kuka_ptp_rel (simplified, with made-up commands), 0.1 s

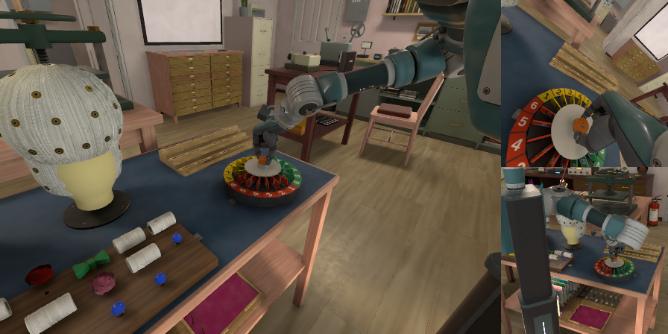R joints 108 145 -138 126 -162 51 -111, 169 -505 93, 0 0 -100, 54 -84 0, 13, tips 16 25 124, 15 63 126, 6 44 65, -10 41 58, -22 41 52. Torso joints 742. Base. Camera 272 102 414, -10 -86 -50, -100 9 4

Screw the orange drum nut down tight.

PTP_REL {A1 0.25, A2 0.56, A3 -0.03, A4 0.04, A5 -0.23, A6 -0.01, A7 0.60}
GRIP(15.1)
SET_thumb({thumb_x -0.9, thumb_y -1.5, thumb_z 0.0})
SET_index({index_x -0.3, index_y 1.3, index_z -0.1})
